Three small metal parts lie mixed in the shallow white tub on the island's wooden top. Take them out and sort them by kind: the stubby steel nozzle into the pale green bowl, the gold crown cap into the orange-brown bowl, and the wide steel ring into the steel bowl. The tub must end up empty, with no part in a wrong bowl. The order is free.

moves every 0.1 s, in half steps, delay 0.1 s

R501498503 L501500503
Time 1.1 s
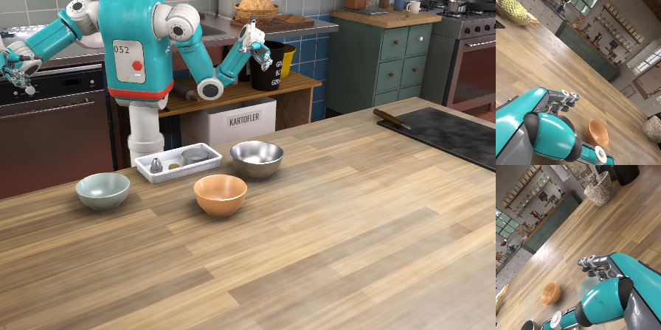C526 R381573520600502495495536407063t510492581i514569582m503570583r492570580l481569568e344588589 L506577573453503412414473544063t510508581i514431582m503430583r492430580l481431568e473612623

hold
Lr500507501l500501501
Li501500500m501500500r500528496l501516505
Li502500500r501542478l504536497
Lm501500500r502533465l505540479
Lr501515472l503525470
Lr500502486l501507477
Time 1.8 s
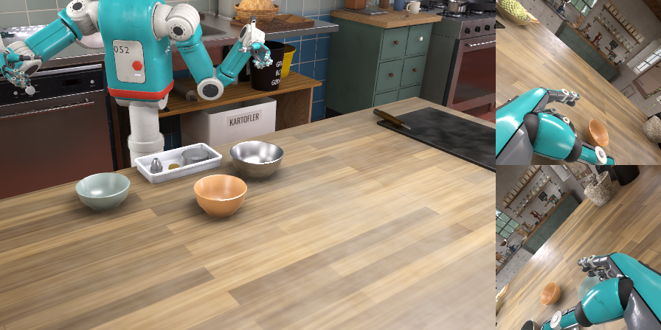C526 R381573520600502495495536407063t510492581i514569582m503570583r492570580l481569568e344588589 L506577573453503412414473544063t510508581i516431582m504430583r493472560l485467565e473612623

Lr500500497l500500490
Lt500499500i500501500m500501500r500500496l500499495
L495510491504502497500t500493501i500507501m500505500l500500497
L489530472510506494500t500493501
L482550454514510489500t500494500i500506500m500505500
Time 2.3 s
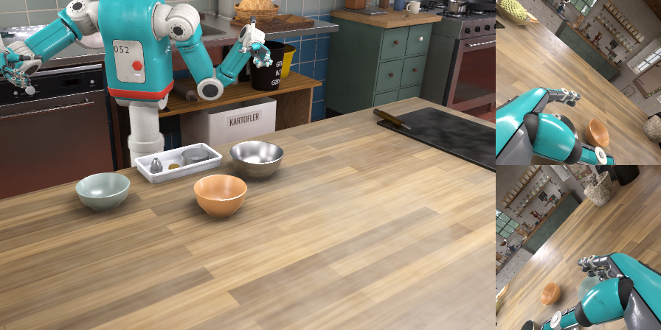C526 R381573520600502495495536407063t510492581i514569582m503570583r492570580l481569568e344588589 L505578572453504412414474545063t510506582i516433583m504432583r493474544l486474540e473612623

L475562441518512486500t500497500m500505500
L466568437519512484500t500489500i500505500m500506500
L459568438518512482500t500498500i500501500m500501500
L449566440518512482500t500501500i500499500m501500500
L443564444516514481500m500499500e465508490
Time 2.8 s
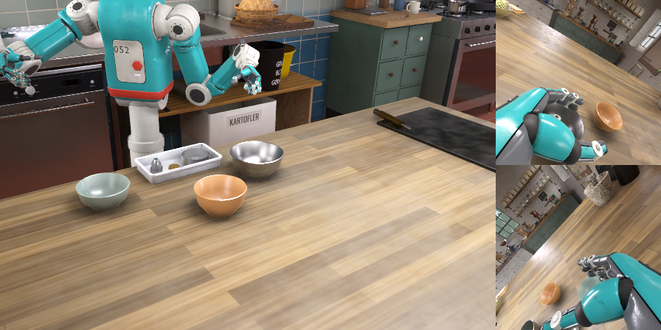C526 R381573520600502495495536407063t510492581i514569582m503570583r492570580l481569568e344588589 L498595556446524419416477550044t510494582i516441583m504440583r493474543l486474539e466616618

L436560449517514479500e478500509
L429556455515514478500e490496522
L421552462513514477500t500501500e497496521
L414550468514516476500e498498514
L409544477514518476500e500498509
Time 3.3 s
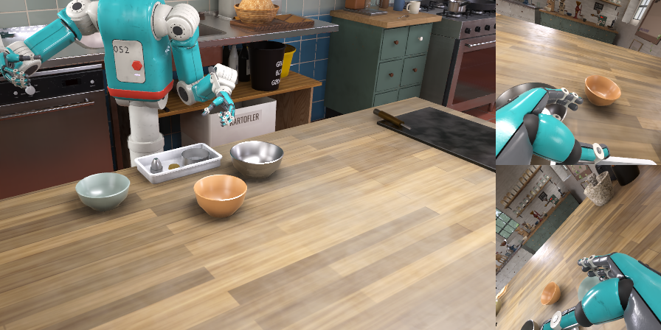C526 R381573520600502495495536407063t510492581i514569582m503570583r492570580l481569568e344588589 L479612543443546431419486557050t510499582i516439583m504439583r493474543l486474539e461616620

L405538486512520475500e502498505
L411538491510520474500e504500500
L422542492509520476500e509502491
L440540491507518481500e511502485
L455532492507514486500e513502482
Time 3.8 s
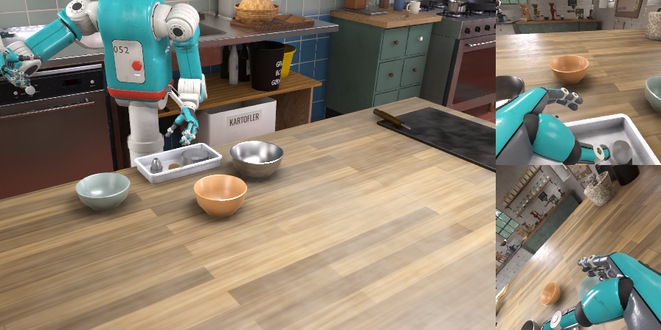C526 R381573520600502495495536407063t510492581i514569582m503570583r492570580l481569568e344588589 L455624538446565447428497570050t510499582i516439583m504439583r493474543l486474539e461615622

R501500503 L473518496504508491500e510502485
L491506500e504502491
hold
L501500503
Li500501500m500501500
L496508498t500496500i500505500m500505500
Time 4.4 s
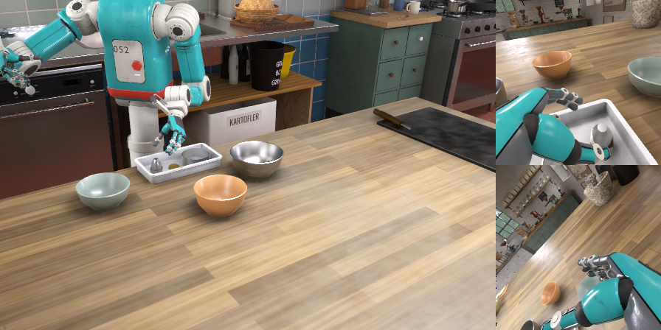C526 R381573520600502495495536407063t510492581i514569582m503570583r492570580l481569568e344588589 L448629537448571453433500574050t510499582i516439583m504439583r493474543l486474539e463616620

L490520493e506502487
L486530491500502500500t500496500i500505500m500505500e512502484
R503498504 L486536491t500496500i500505500m500505500e511502485
L489536495t500496500i500505500m500505500e508502488
L496530498t500496500i500505500m500505500e507500490
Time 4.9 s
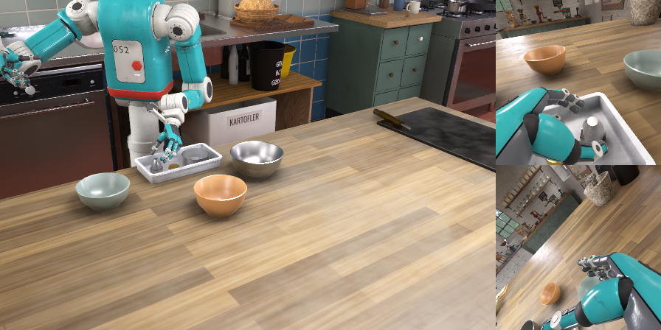C526 R381573520600502495495536407063t510492581i514569582m503570583r492570580l481569568e344588589 L446635535447571453434500575039t510495582i516446583m504445583r493474543l486474539e464616618

L499518502t500496500i500505500m500505500e503500493
Lt500496500i500505500m500505500
Lt500496500i500505500m500505500
Lt500496500i500505500m500505500
Lt500495500i500505500m500505500
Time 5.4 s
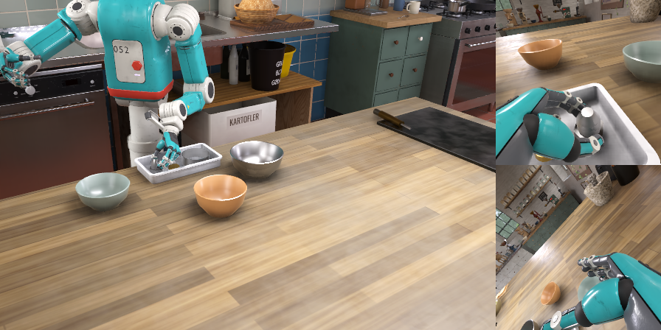C526 R381573520600502495495536407063t510492581i514569582m503570583r492570580l481569568e344588589 L445639534447571453434500575026t510489582i516453583m504452583r493474543l486474539e465616617

Lt500499500i500502500m500505500
Li499500500m500506500
Lt500494499i499503499m500502499
Lt501487498i499506499m500504498r500500499l501500499
Lt501482496i499508498m499506497r500500498l501500498
L502500501i499508498m499507497
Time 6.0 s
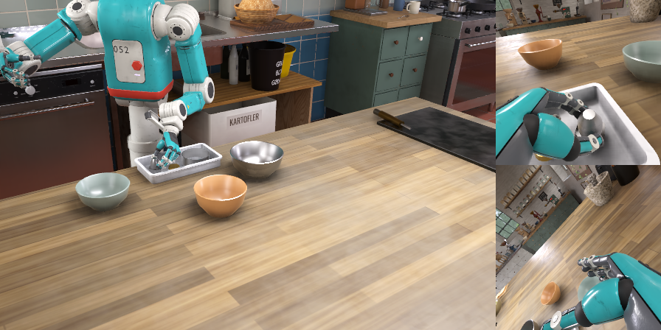C526 R381573520600502495495536407063t510492581i514569582m503570583r492570580l481569568e344588589 L445639535447571453434500575022t510488582i515456583m505455583r493474543l486474539e465616617

Lt501488497i500506498m499506498r500500498
Lt501487497r500500498l500500498
L502490501t501485496i499507498m500507497
L502476501t501483496i499508498m500508497r500500498e519498489
L499458497t501486497i499507498m500507497l500500498e525498481
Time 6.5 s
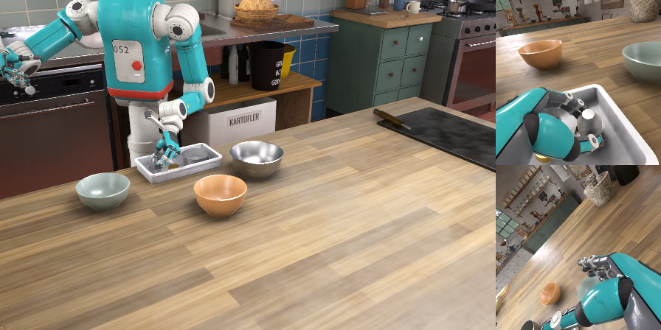C526 R381573520600502495495536407063t510492581i514569582m503570583r492570580l481569568e344588589 L445638534447571453434500575022t510487582i516456583m504455583r493474540l486474536e465616617

L494442490498502499500t501488498i499506499m499506498r500500498
L483440472497506496500t501487497i499507498m499507497r500499499l500499499
L467446449495508493500t501485496r500499499
L456462430493508492500t502484496i499508497m500508497e475504413
L450478423492510494500r500499499l500499499e480494406
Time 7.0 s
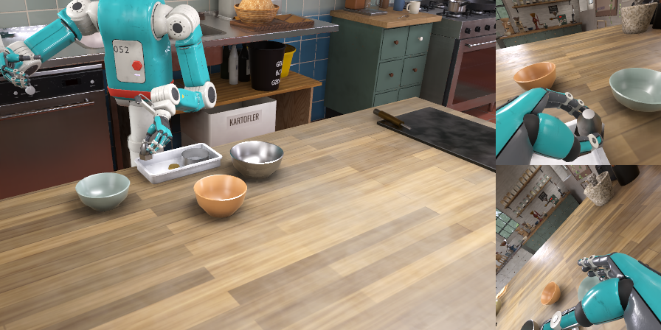C526 R381573520600502495495536407063t510492581i514569582m503570583r492570580l481569568e344588589 L439625526448571453437505578022t510487582i516456583m504455583r493473538l486473534e467617606

L449490420492510494500e480484406
L448494418493510492500e478476407
L451496421496508489500e471468413
L452498428499508488500e469462416
L460498441499508488500e475458428
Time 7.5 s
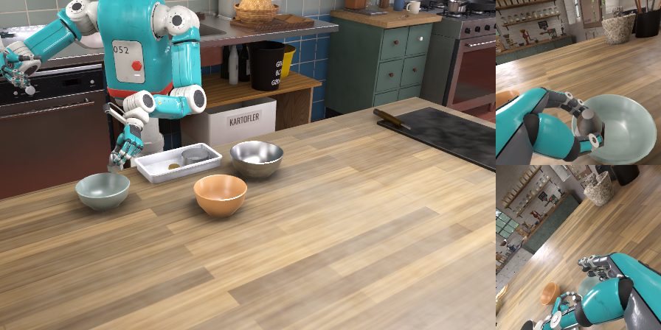C526 R381573520600502495495536407063t510492581i514569582m503570583r492570580l481569568e344588589 L425623504450573454445513582022t510487582i516456583m505455583r493472537l485473533e461612583

L471498453500506491500e481460442
L484496473501504494500e487470463
hold
hold
hold
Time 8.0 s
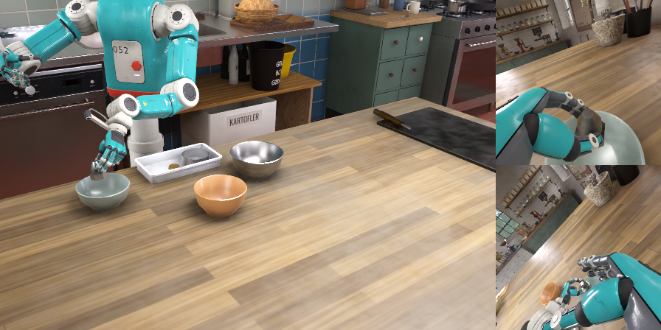C526 R381573520600502495495536407063t510492581i514569582m503570583r492570580l481569568e344588589 L420623495453577457449516584022t510487582i516456583m505455583r493472537l485473533e457605571

hold
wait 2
L503498504
L505498504
hold
hold
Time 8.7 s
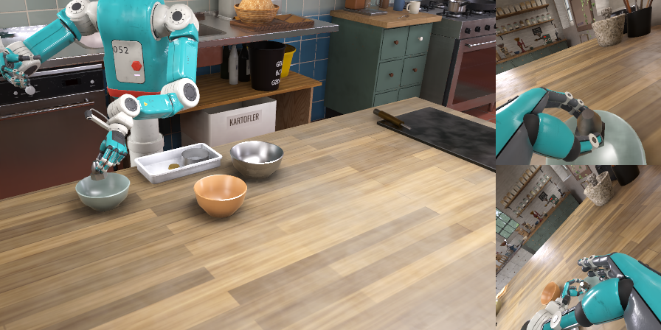C526 R381573520600502495495536407063t510492581i514569582m503570583r492570580l481569568e344588589 L420623495453577457449516584022t510487582i516456583m505455583r493472537l485473533e457605571

L501502503
L501522503
L501542503
L501550503
L501548503
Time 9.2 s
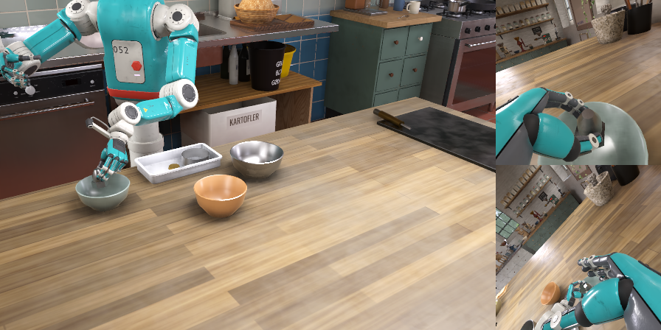C526 R381573520600502495495536407063t510492581i514569582m503570583r492570580l481569568e344588589 L420629495453577456449516584022t510487582i516456583m505455583r493472537l485473533e456605572

L501540503
L501530503
L503514504
hold
L503498504
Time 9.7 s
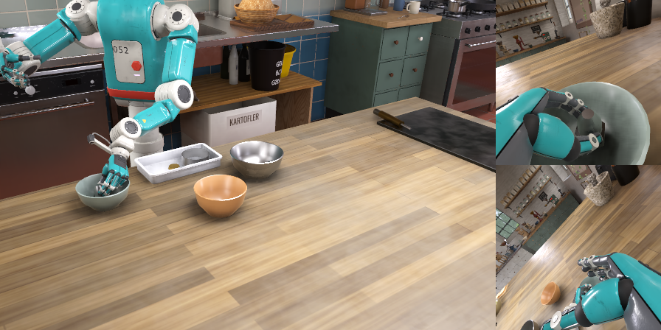C526 R381573520600502495495536407063t510492581i514569582m503570583r492570580l481569568e344588589 L420638495453577456449516584022t510487582i516456583m505455583r493472537l485473533e453606572

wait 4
L502496505
hold
L503496504
L503496504
hold
hold
Lt500492498i499504499m499504498
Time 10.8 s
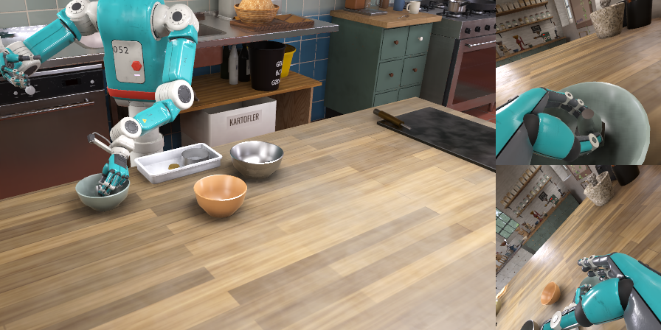C526 R381573520600502495495536407063t510492581i514569582m503570583r492570580l481569568e344588589 L420637495453577457449516584022t510487582i516456583m505455583r493472537l485473533e453606572

Lt500499500i500501500m500501500
Lt500502500i500498500m500498500
Lt500504500i500496500m501495500
Lt500505500i500492500m500492500r500500501l500500501
Lt500502500m500494500l500501503
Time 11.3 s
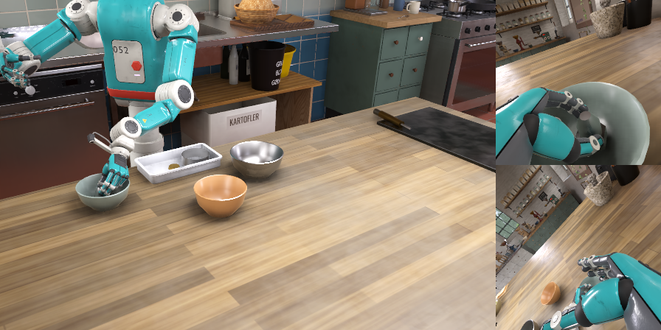C526 R381573520600502495495536407063t510492581i514569582m503570583r492570580l481569568e344588589 L420637495453577456449516584028t510490582i516453583m505452583r493472537l485473533e453606572

Li500496500r500501504
Lt500498500r500501503l501501504
L503490504l500500502
L503476504m500501500r500500503l501501502
L505462509500496500500
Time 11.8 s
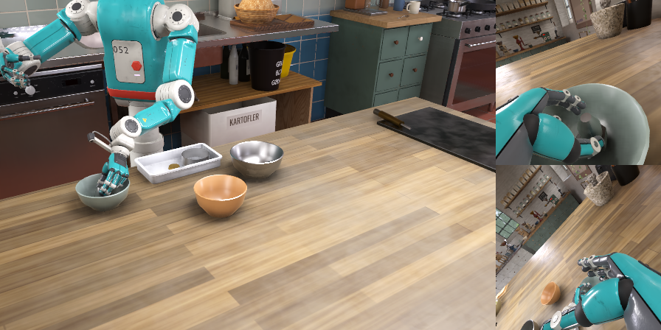C526 R381573520600502495495536407063t510492581i514569582m503570583r492570580l481569568e344588589 L420636495453577456449516584033t510491582i516448583m505447583r494473541l486474538e453606572

L512450517499492502500r500500501l500500501e520502501
L524450534501486503500r500500501l500500501e531508510
L536460555504476506500e531518528
L546474571503468508500
L553490579502466510500
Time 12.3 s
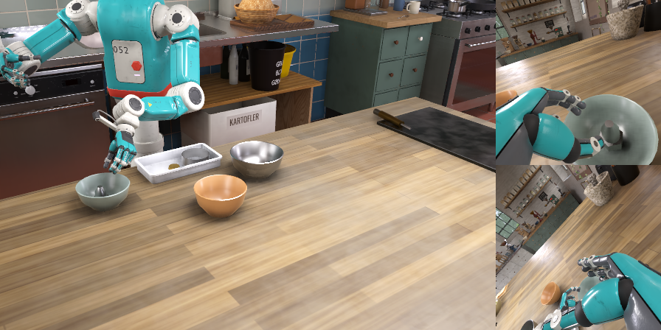C526 R381573520600502495495536407063t510492581i514569582m503570583r492570580l481569568e344588589 L425625503457576451437513576033t510490582i516448583m505448583r494474543l486474539e460609576

L555500580502466510500
L555504580500464509500
L554506581501464507500e518516564
L554506581506464505500e518510560
L553506579510466503500
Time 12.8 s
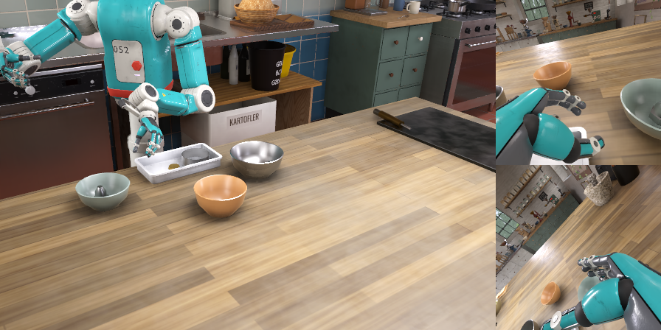C526 R381573520600502495495536407063t510492581i514569582m503570583r492570580l481569568e344588589 L440625524468574440415506553033t510490582i516448583m505448583r494474544l486474539e466615594

L550504572513468500500
L547504569518468500500
L543506563521470497500
L539508557524474496500
L535510552527476495500
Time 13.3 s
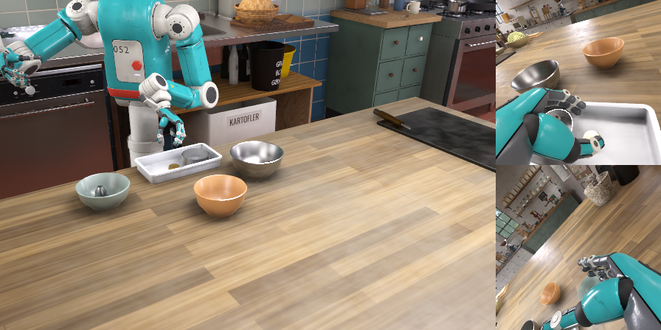C526 R381573520600502495495536407063t510492581i514569582m503570583r492570580l481569568e344588589 L453627542486583446404501527033t510490582i516448583m505448583r494474544l486474539e468616607

L530514543527478495500
L524520534524482496500
L516520521517486497500
L508510511509494500500
hold
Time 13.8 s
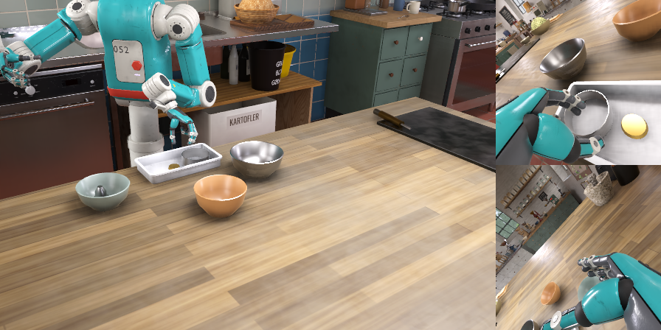C526 R381573520600502495495536407063t510492581i514569582m503570583r492570580l481569568e344588589 L459631551496592462401500511033t510490582i516448583m505448583r494474544l486474539e466617611

L501498503500500500500
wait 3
L500500500
L501502498
hold
hold
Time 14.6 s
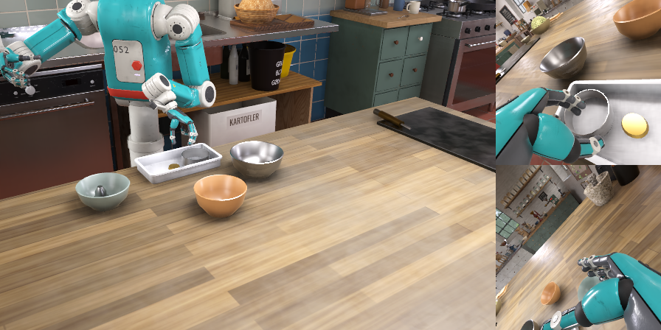C526 R381573520600502495495536407063t510492581i514569582m503570583r492570580l481569568e344588589 L459631551496593462401500511033t510490582i516448583m505448583r494474544l486474539e466617611

L501500503
hold
L501502503t500495500i500505500m500506500
L501520503
L501536503t500495500i500505500m500506500
L501540503t500495500i500506500m500506500
L501534503t500495500i500506500m500506500
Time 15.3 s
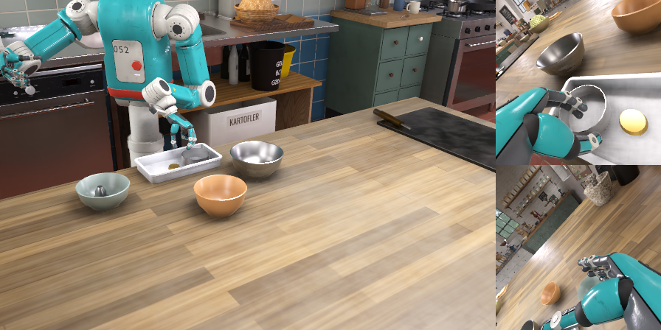C526 R381573520600502495495536407063t510492581i514569582m503570583r492570580l481569568e344588589 L459635551496593462401500511023t510486582i516453583m505454583r494474544l486474539e466616612

L501518503t500495500i500506500m500506500
L501506503t500495500i500506500m500506500
Lt500495500i500506500m500506500
Lt500495500i500506500m500506500
Lt500494500i500506500m499505500
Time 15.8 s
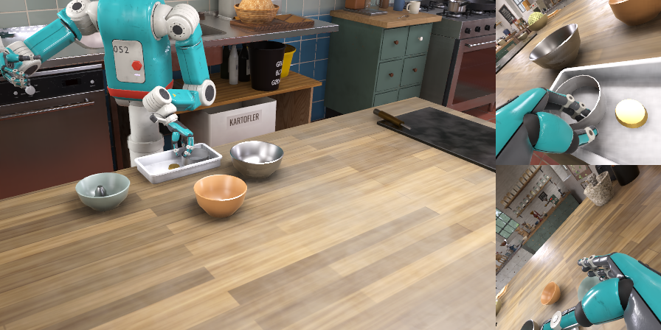C526 R381573520600502495495536407063t510492581i514569582m503570583r492570580l481569568e344588589 L459640551496593462401500511007t510479582i516462583m505463583r494474544l486474539e466616614

Lt500494500i500505499m499503499
Li499503499m500503498
Lt501492497i499503499m500505497r500500499l500500499
Lt501486494i498504498m499507496r500500498l500500498
Lt502484492i498505497m499508495l501500498
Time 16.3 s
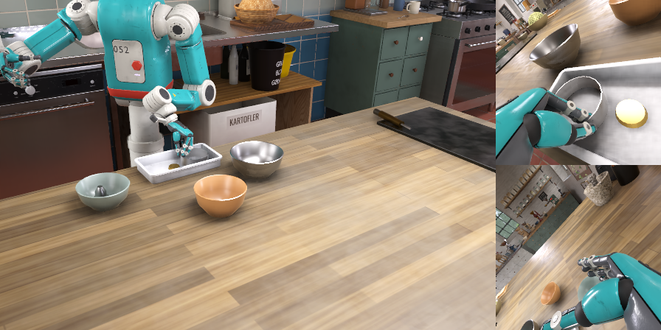C526 R381573520600502495495536407063t510492581i514569582m503570583r492570580l481569568e344588589 L459640551496593462401500511000t510476583i515468583m505466583r494474543l486474539e466616614

Lm499508496r500500498
Lt503483493i499506497m501509496r500500498l501500498
hold
hold
L501482503t502483493i499505498m501507496r500500498l500500498
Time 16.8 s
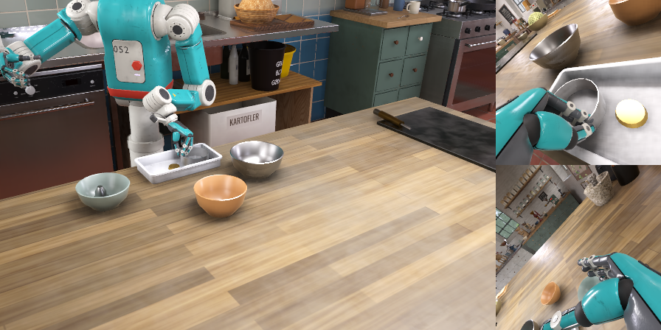C526 R381573520600502495495536407063t510492581i514569582m503570583r492570580l481569568e344588589 L459640551496593462401500511000t510476582i515469582m502469583r494474540l487474536e466616614

L502464501
L504448500495500502500
L509434500490500502500
L529426496485498504500
L550428488480496508500
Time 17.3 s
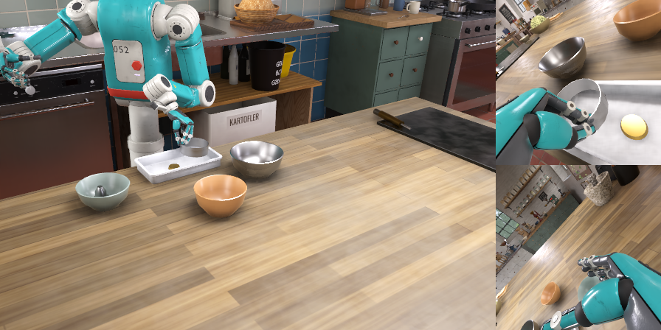C526 R381573520600502495495536407063t510492581i514569582m503570583r492570580l481569568e344588589 L460630551495591459401500511000t510476583i516469582m504468583r494474538l486474534e466617612

L573448482483496507500e520496490
L591468477488496506500
L598484476496496505500
L599496474503498504500
L594502474510498503500
